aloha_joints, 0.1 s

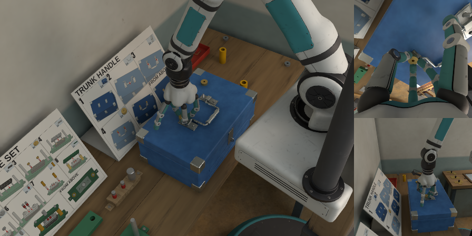R joints -14 30 126 0 23 -166, 455 102 184, 0 0 -100, -100 -1 0, 20, tips 0 -16 147, 90 -30 145, 11 15 147, -11 16 146, -90 -29 145. Torso joints 861. Base. Camera -197 744 1213, 48 -45 -75, -73 -68 -5
[-0.251, 0.530, 2.206, -0.002, 0.406, -2.898, 0.12, 0.000, -0.016, 0.147, 0.090, -0.030, 0.145, 0.011, 0.015, 0.147, -0.011, 0.016, 0.146, -0.090, -0.029, 0.145, 0.861, 0.000, 0.000, 0.000]

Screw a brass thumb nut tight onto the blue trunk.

[-0.251, 0.537, 2.208, -0.002, 0.398, -2.898, 0.03, 0.000, -0.010, 0.144, 0.090, -0.030, 0.145, 0.007, 0.009, 0.144, -0.007, 0.011, 0.144, -0.091, -0.029, 0.144, 0.861, 0.000, 0.000, 0.000]
